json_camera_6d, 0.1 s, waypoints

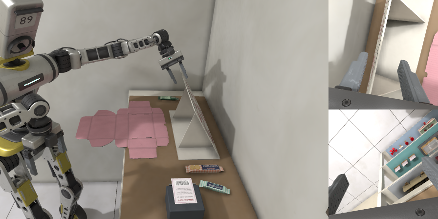R -386 167 859, -6 85 52, 41 -46 79, 110. L 76 -144 1204, 45 87 18, -89 42 17, 46. Base. Camera 808, 6 -85 -52
{"right": {"position": [-0.386, 0.167, 0.859], "rotation": [-0.909, -0.260, 0.325, 0.412, -0.458, 0.787], "gripper": 0.110}, "left": {"position": [0.076, -0.144, 1.204], "rotation": [-0.067, 0.238, -0.969, -0.890, 0.424, 0.166], "gripper": 0.046}, "base": [0.000, 0.000, 0.000]}

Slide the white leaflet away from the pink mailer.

{"right": {"position": [-0.386, 0.167, 0.859], "rotation": [-0.909, -0.260, 0.325, 0.413, -0.458, 0.787], "gripper": 0.110}, "left": {"position": [0.086, -0.126, 1.207], "rotation": [-0.072, 0.242, -0.968, -0.891, 0.421, 0.171], "gripper": 0.046}, "base": [0.000, 0.000, 0.000]}
